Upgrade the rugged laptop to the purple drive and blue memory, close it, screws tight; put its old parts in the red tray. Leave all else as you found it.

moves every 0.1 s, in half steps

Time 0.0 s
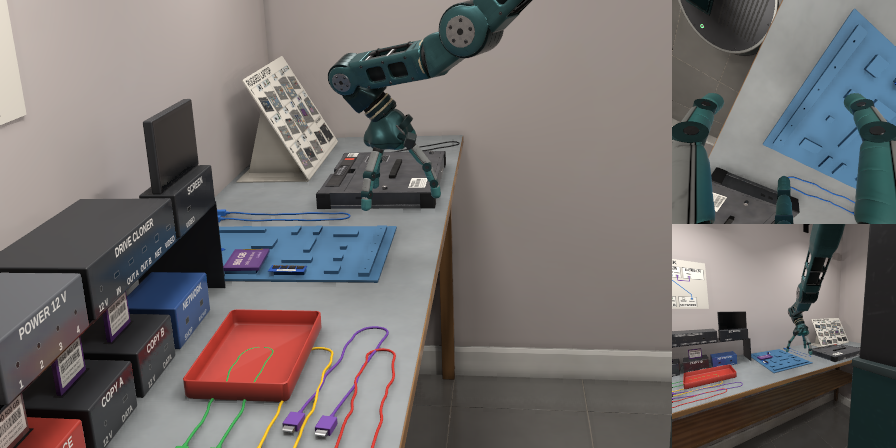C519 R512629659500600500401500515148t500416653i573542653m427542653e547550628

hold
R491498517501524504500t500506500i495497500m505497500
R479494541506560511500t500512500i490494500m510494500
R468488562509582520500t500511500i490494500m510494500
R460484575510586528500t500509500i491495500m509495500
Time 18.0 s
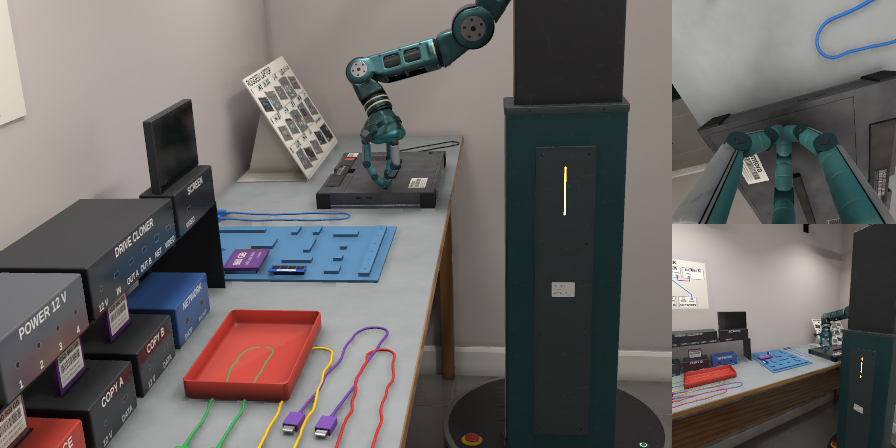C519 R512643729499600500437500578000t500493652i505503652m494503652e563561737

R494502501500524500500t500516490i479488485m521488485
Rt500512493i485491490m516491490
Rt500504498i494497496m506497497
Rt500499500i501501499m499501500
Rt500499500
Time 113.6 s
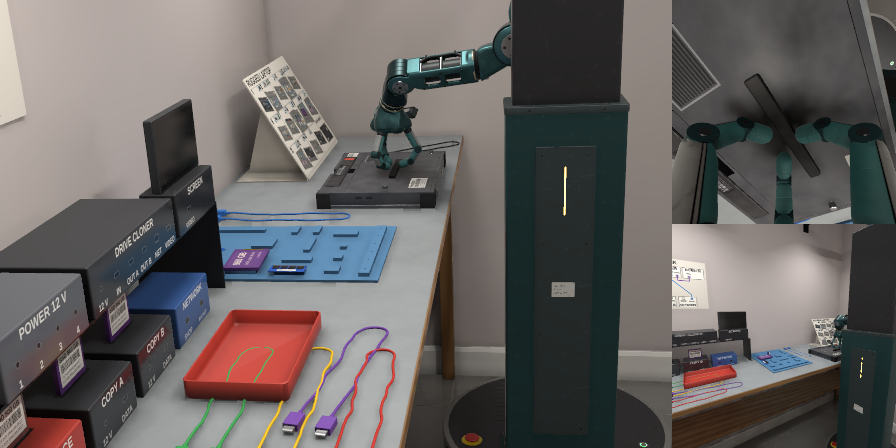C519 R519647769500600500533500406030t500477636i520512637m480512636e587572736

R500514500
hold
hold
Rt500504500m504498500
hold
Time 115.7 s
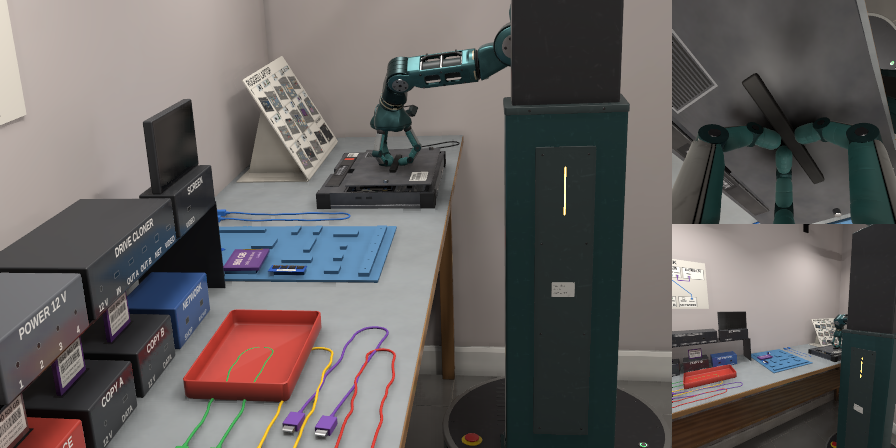C519 R519645769499600500533500406016t500487634i519511637m489506634e588572736

R508498503500506500500m507496494
R513498508500510500500
R518498513500514500500
R528498516498518500500
R533498521498524498500
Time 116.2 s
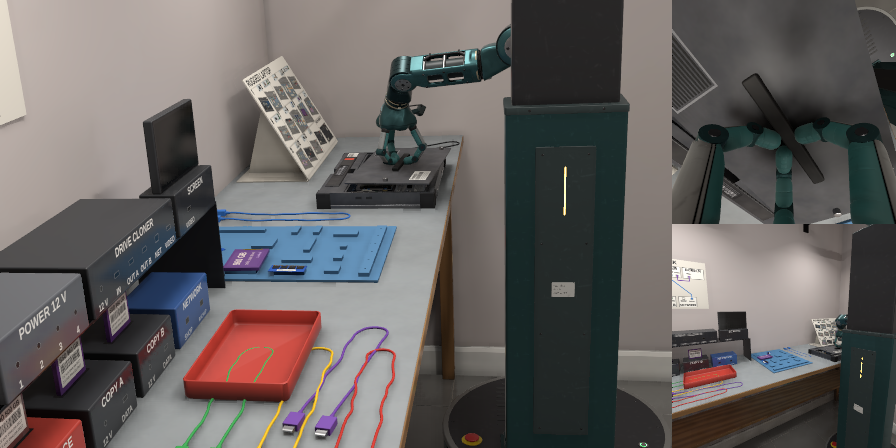C519 R524645772499600499522500403016t500487634i519511637m489506634e590573736

R532498529500530498500t500503498
R529498537500534500500
R526500540500536500500
R526500540500536498500i488493492
R526498540500536498500
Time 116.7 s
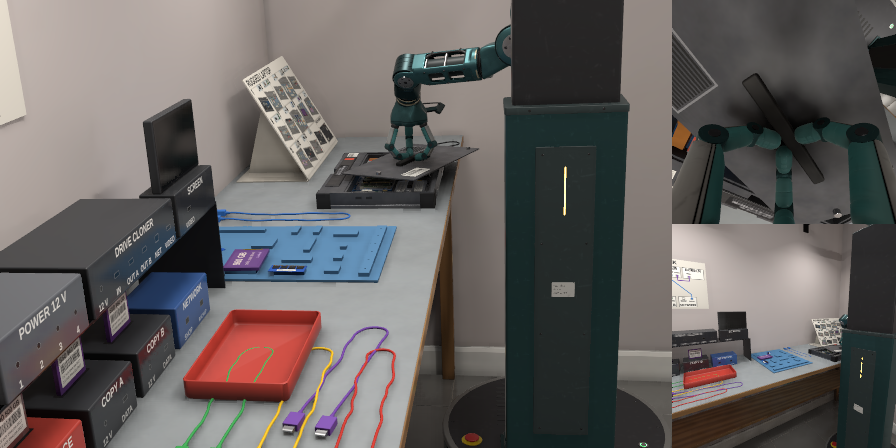C519 R532646781500600499490499400016t500487634i519511637m489506634e589572739

R526496540500536498500m507496495
R529498537500536498500
R527498533500536498500
R526498530500536498500
R526498530500536498500
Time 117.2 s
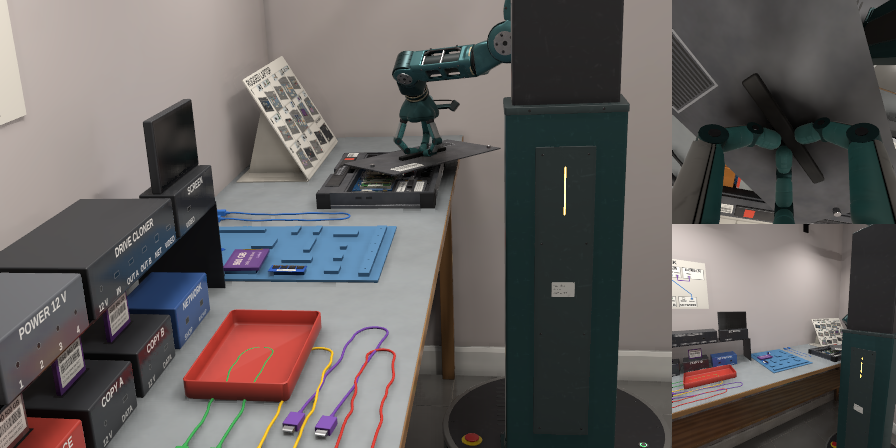C519 R539645791500600499457499410016t500487634i519511637m489506635e587571744

R524498528500534498500m506496495
R522498526500534498500i488493493
R521498523500536498500t500502498
R516498525500536500500
R510500526500532500500
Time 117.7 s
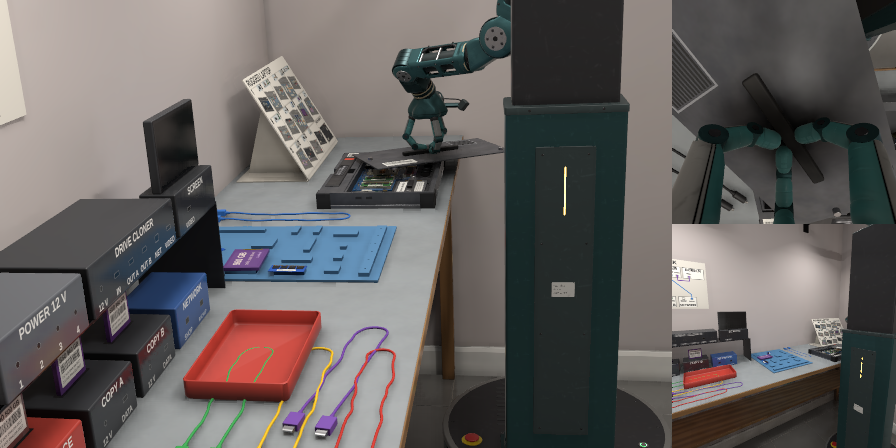C519 R545646798501600499429500429016t500487634i519511637m489506635e583569749

R502498527500526498500i489493493
R498496524500520498500
R499498518500516498500
R500498510500512500500
R501498506500506500500
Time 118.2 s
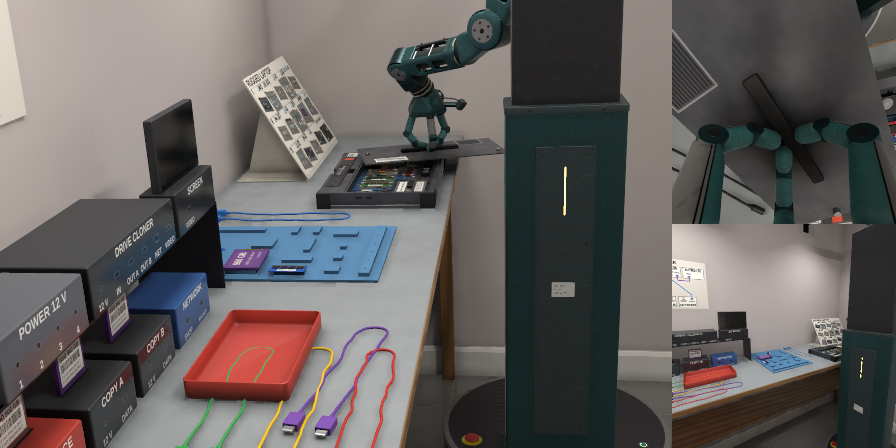C519 R545646804501600499417500444016t500487634i519511637m489506635e578565756

R502498502500502500500
hold
hold
hold
R498504500504500501500
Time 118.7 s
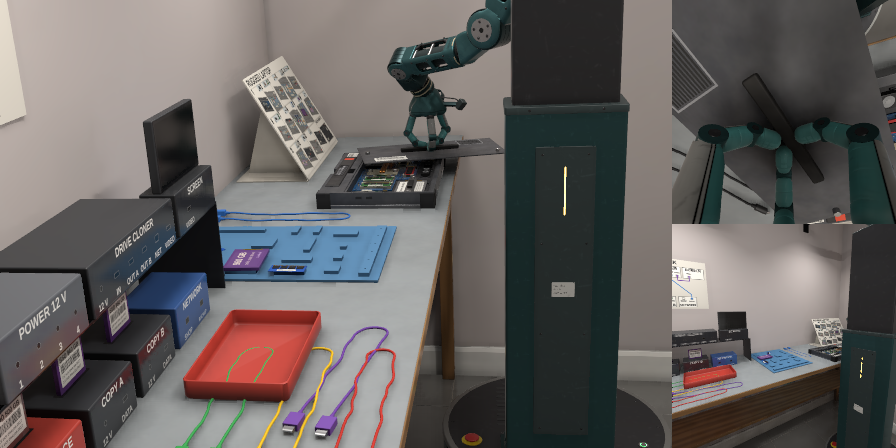C519 R545646805501600499417500445016t500487634i519511637m489506635e578565756

R498510500506500499500
R500510500504500499500
R500506500
hold
hold
R500502500i488493492
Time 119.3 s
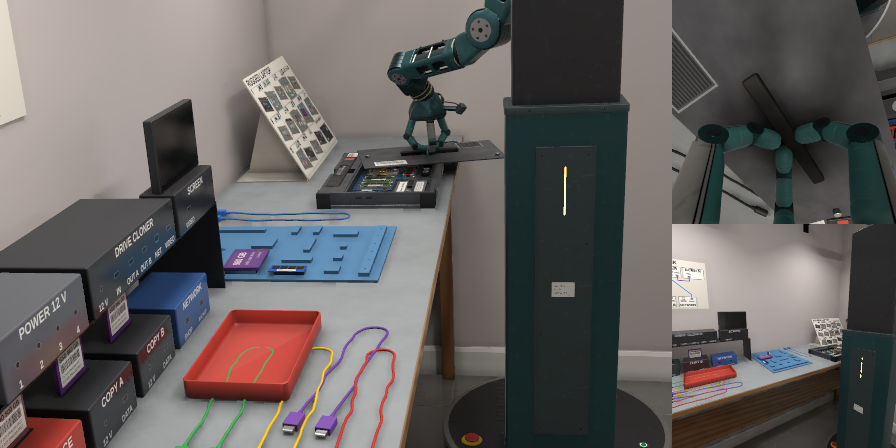C519 R545648805502600502417502445016t500487633i519511637m489506634e577565756

Rt500500499i491495495m503498497
R500500500t500494502i496498498m496502500
Rt500490503i501500500m491505502
Rt500490503m491505502
Rt500492502m492505502
Rt500498501i501501500m496502501
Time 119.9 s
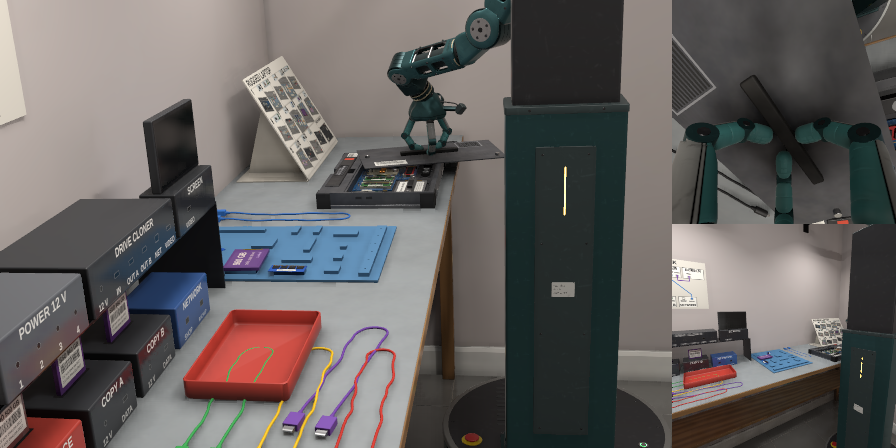C519 R545648805502600502417502445030t500476636i520511637m480511636e577565756

Rm499500500
hold
hold
R500490500
R500476500
R500454500
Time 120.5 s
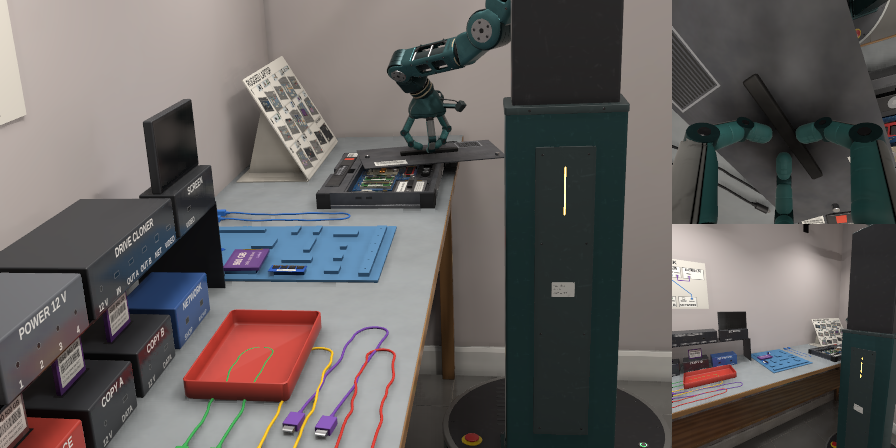C519 R545646805502600502417502445031t500476637i521512637m479512636e578565755

R502438498
R500456498
R500486498
hold
hold
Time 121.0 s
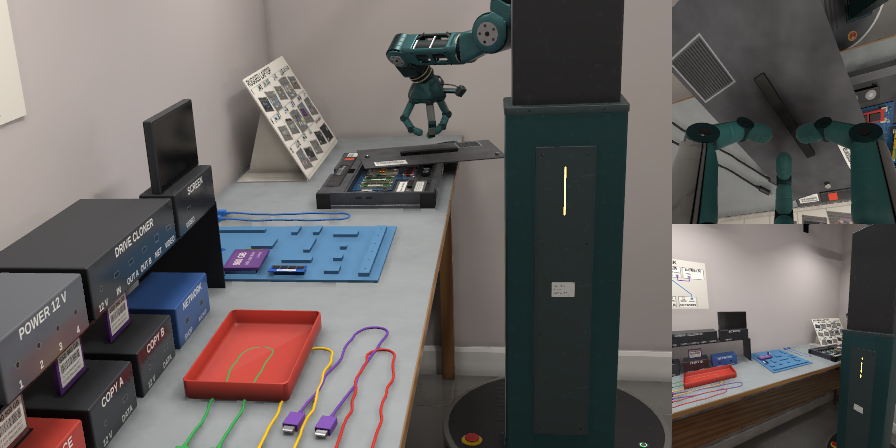C519 R545637804502600502417502445031t500476637i521512637m479512636e580567753

hold
Rm500500501
Rt500493506i506503506m494503507
Rt500479514i522513516m478513516
Rt500454517i537521517m463521517
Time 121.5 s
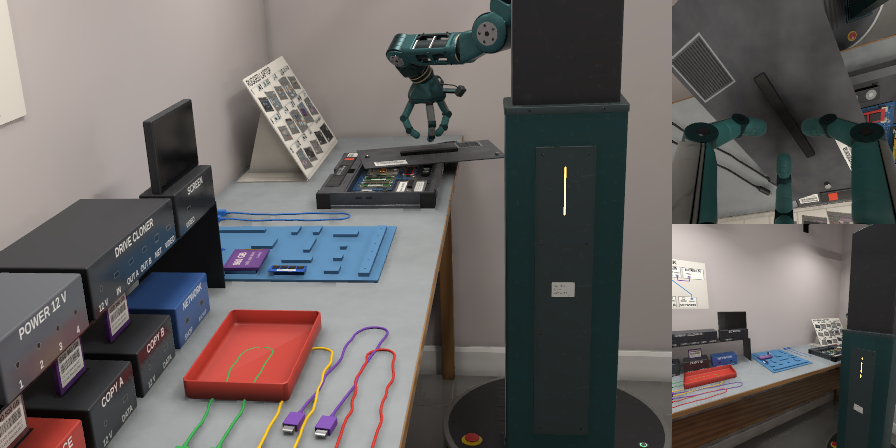C519 R545637804502600502417502445046t500469644i527516644m473516644e580567753

Rt500453510i544525509m456525509
Rt500463502i530517502m470517502
Rt500480497i519511497m481511497
Rt500491498i508504498
Rm496502499
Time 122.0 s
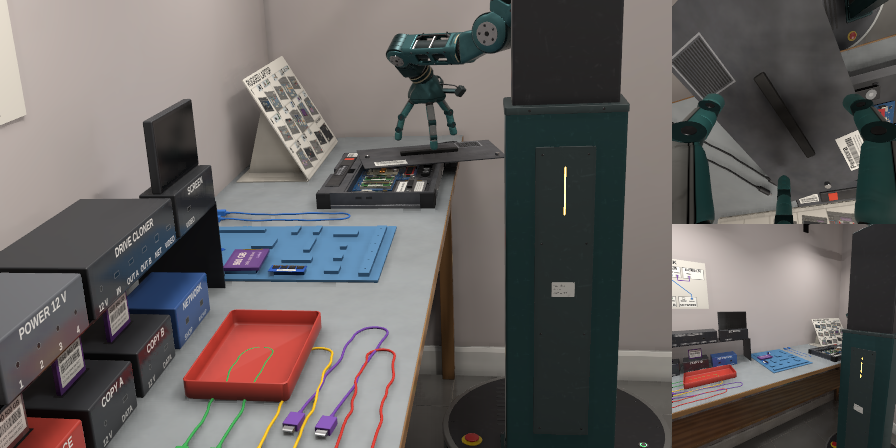C519 R545637805502600502417502445148t500416652i572542652m427542653e580567753

hold
hold
R509450507t500506500i497498500m503499500
R518406513500494500500t500512500i492496500m507496500
R526428516500468500500t500512500i489494500m510494500
R530472517498438500500t500509500i490494500m509495500
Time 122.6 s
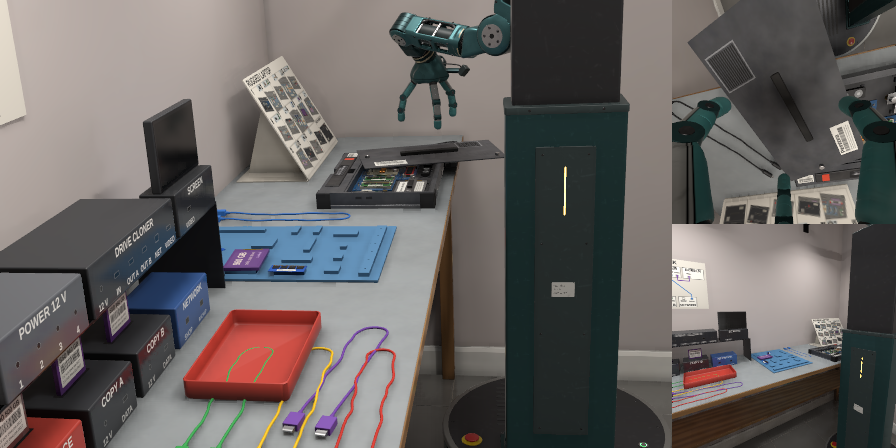C519 R548624807501600502423502437134t500426653i565538653m434538653e584569752

R524494514498418500500t500506500i490494500m509495500
R517498509498408500500t500505500i490494500m509495500
R511500506498404500500t500505500i490494500m509495500
R511500506498404500500t500506500i490494500m509495500
R513500508500406500500t500507500i490494500m509495500
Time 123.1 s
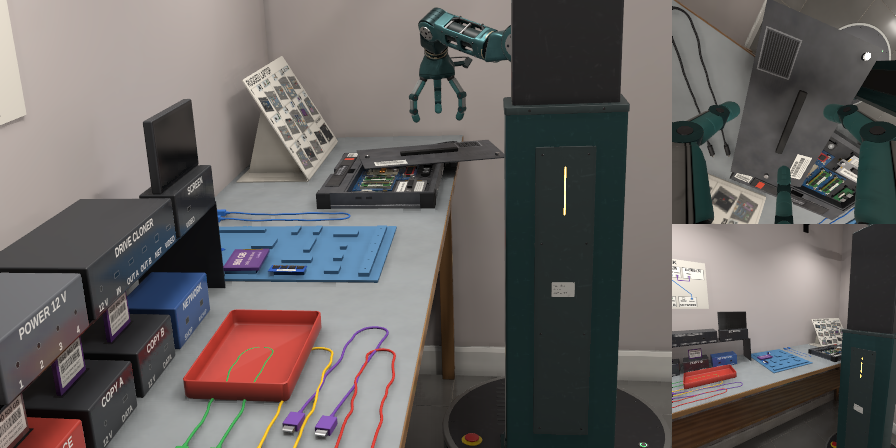C519 R553623809501600500498500400106t500435653i550529652m447531653e597573744

R511500508500412502500t500508500i490494500m510494500
R507500505500446502500t500508500i490494500m510494500
R504500503502482500500t500508500i490494500m510494500
Rt500508500i490494500m510494500
R500500500500500500500t500508500i490494500m511494500
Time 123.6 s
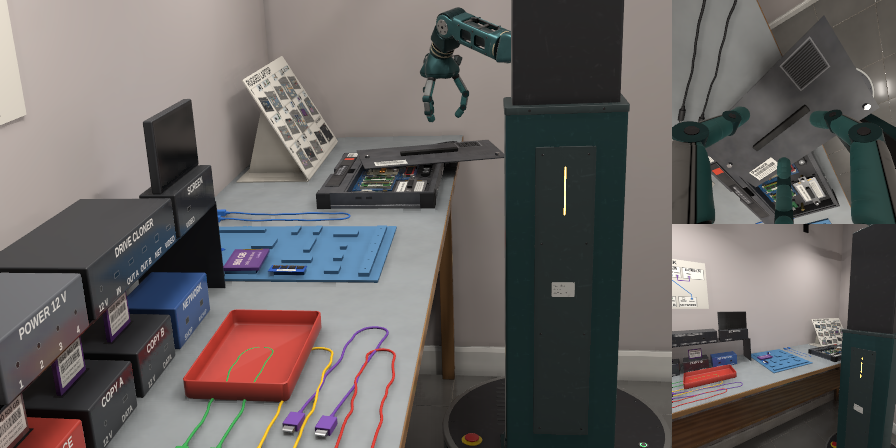C519 R554623811500600500539500408076t500448653i536521653m461522653e600574742

Rt500511500i489494500m511494500
Rt500512500i489494500m511494500
Rt500512500i489494500m511493500
Rt500513500i489494500m511493500
Rt500513500i489494500m512493500
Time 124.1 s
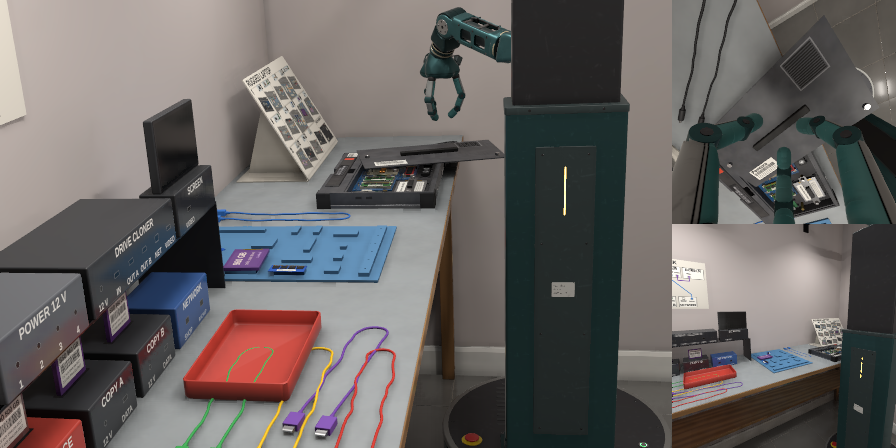C519 R554623811500600500539500408040t500465653i521512653m477513653e600574742

Rt500513500i491495500m512493500
Rt500513499m506497499 B499500502
Rt500513499m505497499 B494500510
Rt500502499i496497498m505497498 B486500523
R499498496t500500501i499499500m501500500 B478499538
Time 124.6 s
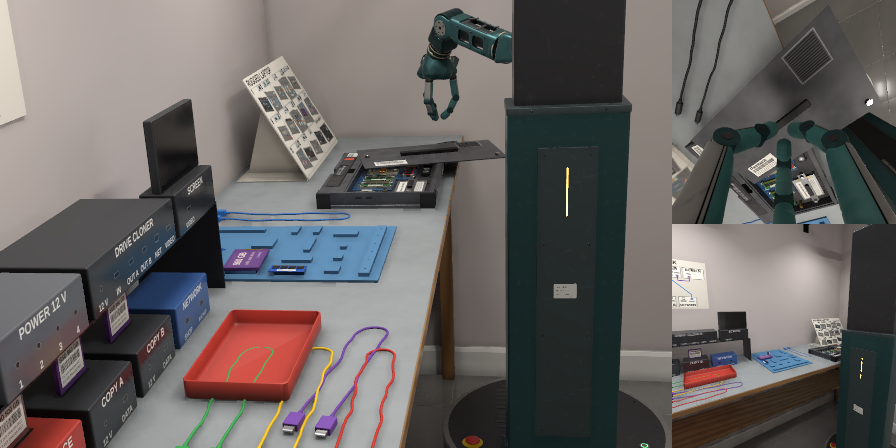C519 R552623808500600500540500409014t500483652i512507653m488507653e599574739

R497498491t500503501m501500500 B470499551
R495498491t500505499i495497498m504498498 B464498560
Rt500502500i501500500m500500501 B460498568
Rt500502500m499501501 B459497571
Rm498501501 B458497571
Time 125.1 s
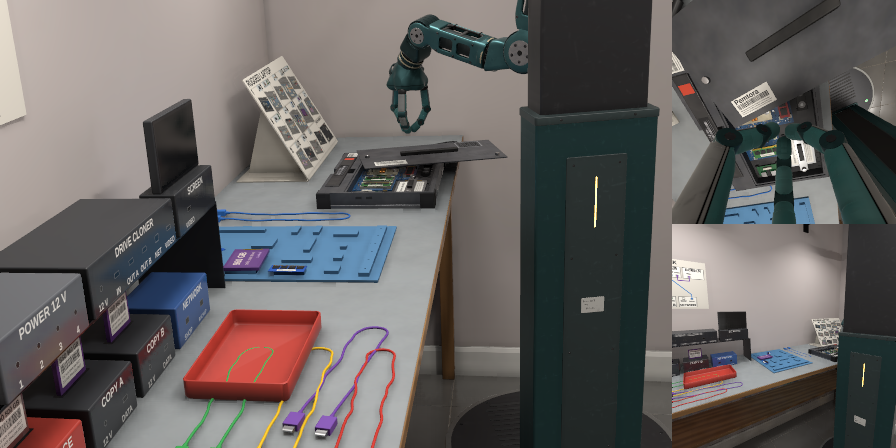C519 R529623771500600500562500421009t500485653i510506652m490506652e591574717

Rt500502500 B459497568
B463498561
B469498552
B475499541
B483499528
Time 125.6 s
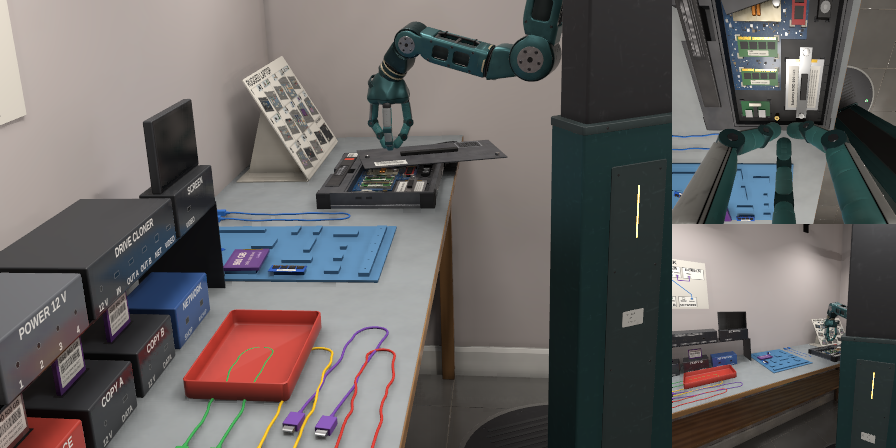C519 R517623733500600500577500437009t500487653i511506652m489506652e590574695

R501502506 B492499513
R501502508
hold
hold
hold
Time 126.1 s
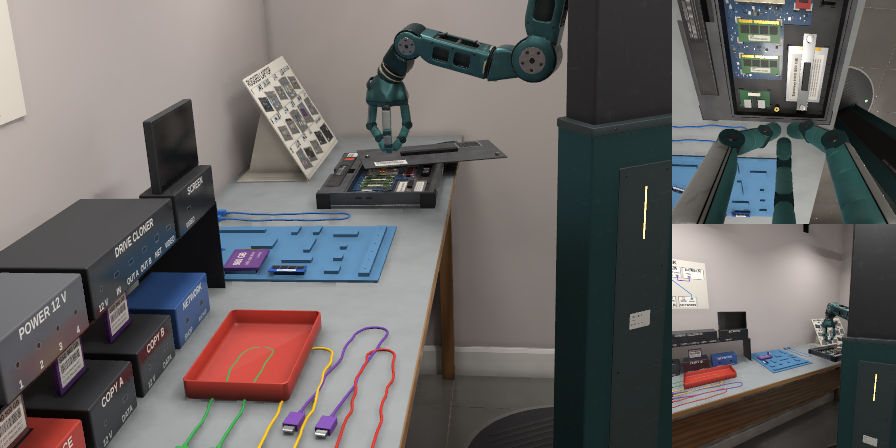C519 R516623730500600500579500438009t500487653i511507652m489506652e590574693

hold
R508516526500534500500t500504500i497498500m503498500 B500500500
R512532552500570500500t500505500i496497500m504498500
R508528554500586500500t500505500m504498500
R504518541500590500500t500505500i495497500m505497500
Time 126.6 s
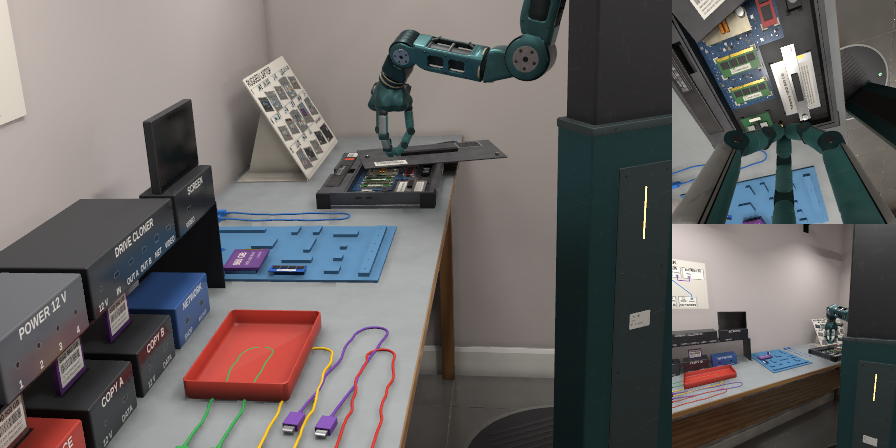C519 R518628738500600499546499411002t500491653i508505653m492505653e586573695

R501512531502594500500t500502499i498499499m502499499
R500510524502594498500t500507496i491495495m509495495
R501506522500592498500t500513492i484491489m516491489
R501506522500592500500t500517491i479488486m520488486
R501506522500592500500
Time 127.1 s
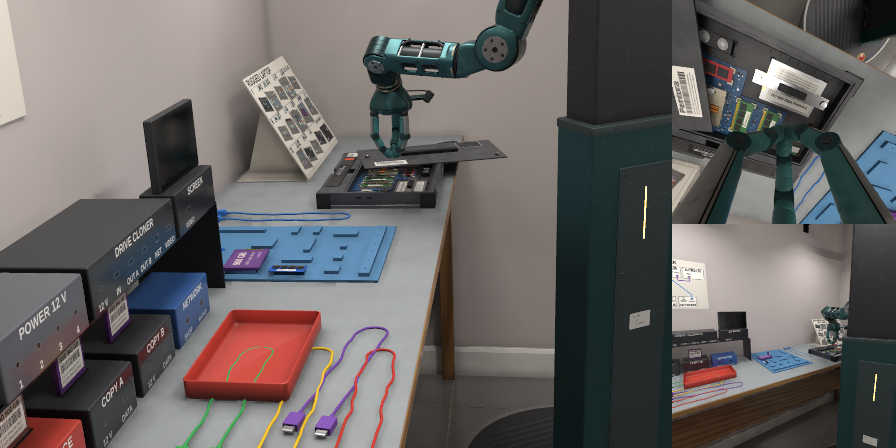C519 R518631745499600499461499408000t500493652i506503652m494503652e571568702

R503506521500592498500
R503504517500592498500
R504502515500592500500
R502502514500592500500i481489486
R499502518502592502500
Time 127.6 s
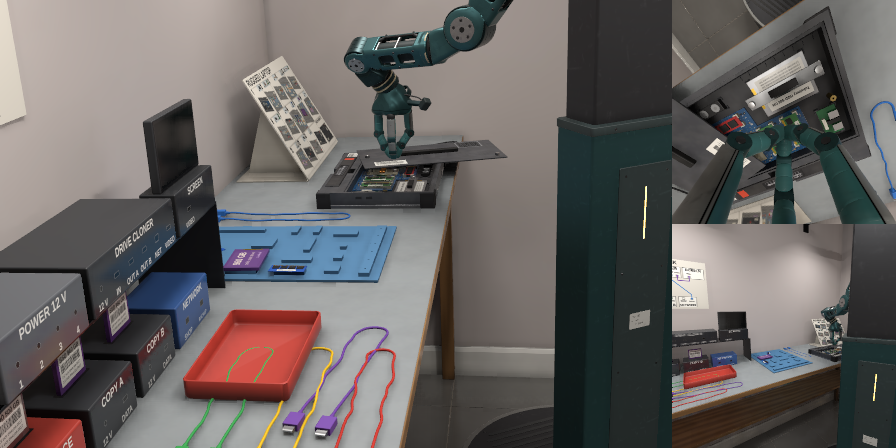C519 R519632750499600500404500472000t500494652i506503652m494503652e558558713

R488496528504590511500
R478492537507588517500
R485494530504590515500
R502500516497590508500
R518504503490590500500
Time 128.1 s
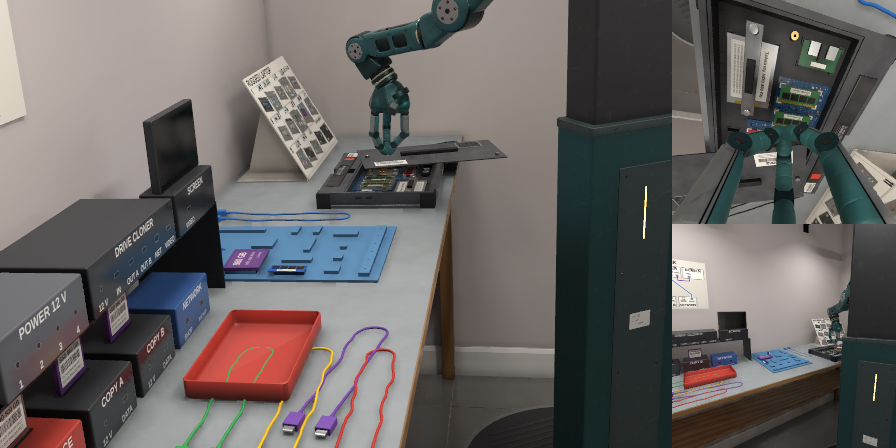C519 R516631757493599507416490554000t500494652i506503652m494503652e555550724

R527506494486590496500
R530508492489590494500
R527508494491590495500
R518506499492590497500
R514504504496592499500
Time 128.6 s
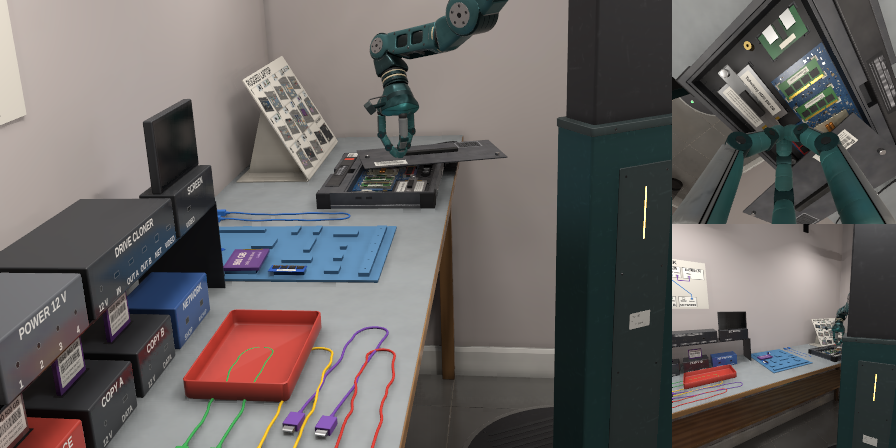C519 R523633756500600500487500599000t500494652i506503652m494503652e564554728

R511502506500592500500
R512502504500592500500
R510502502500592500500
R510500502500592500500
R512500502502592500500
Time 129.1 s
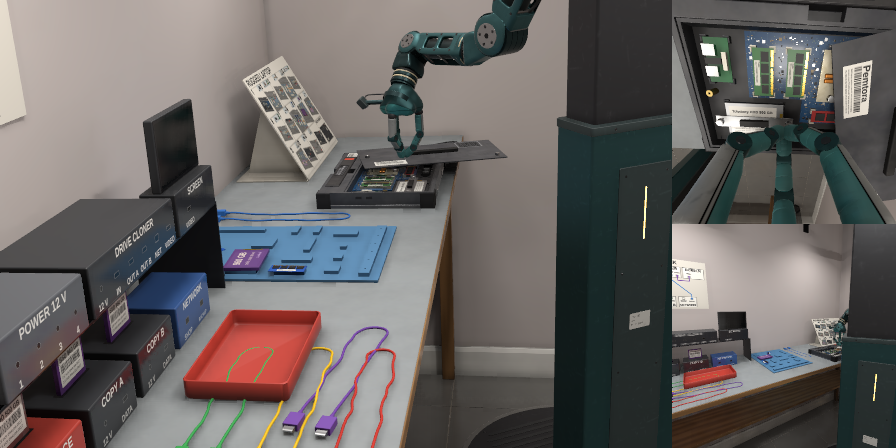C519 R526634757501600500568500573000t500494652i506503652m494503652e578565719

R512502504502592500500
R510502502500592502500
R510500502500592502500
R512500500502592500500
R512502500502592500500
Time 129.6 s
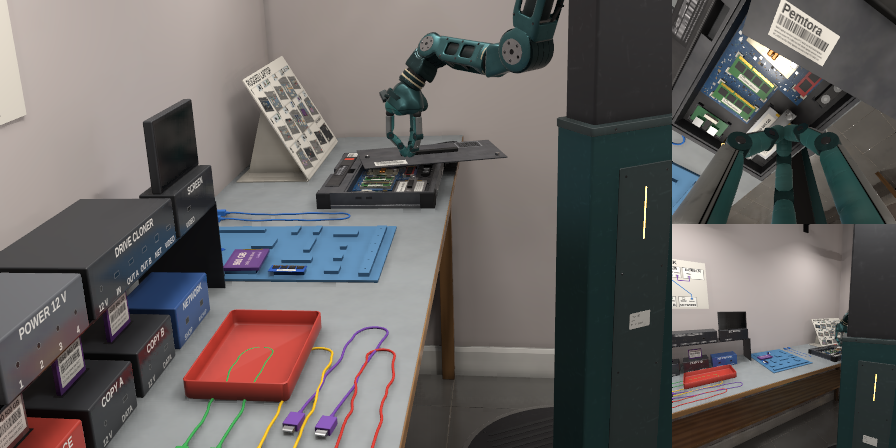C519 R529634757500600500600500494000t500494652i506503652m494503652e588572705

R510502500500592500500
R508500499500586500500
R504500499502552500500
R500500498502518500500
hold
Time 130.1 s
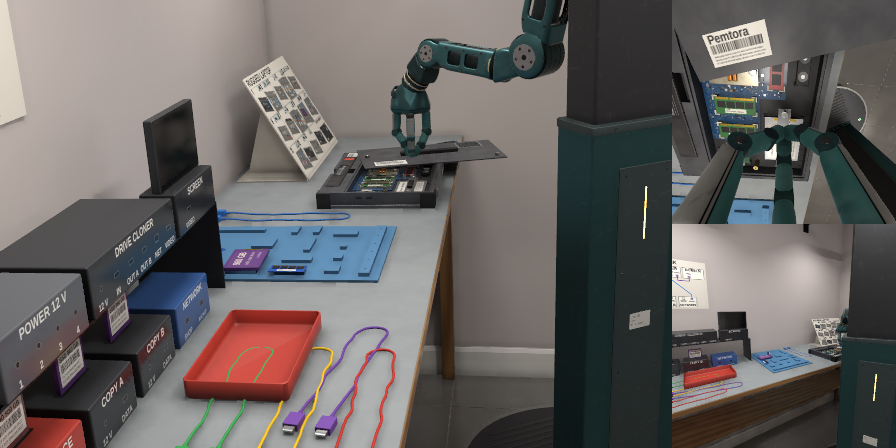C519 R531634757500600501580501439000t500494652i506503652m494503652e591573699

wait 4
R502502498
hold
hold
hold
R500504500
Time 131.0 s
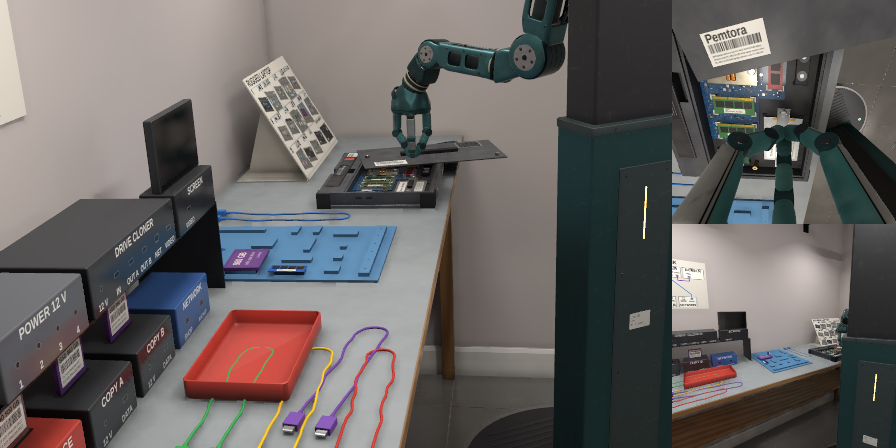C519 R531634757500600501580501440000t500494652i506503652m494503652e591573699

R500514500e500514502
R500522500e500526502
R500520500e500524502
hold
hold
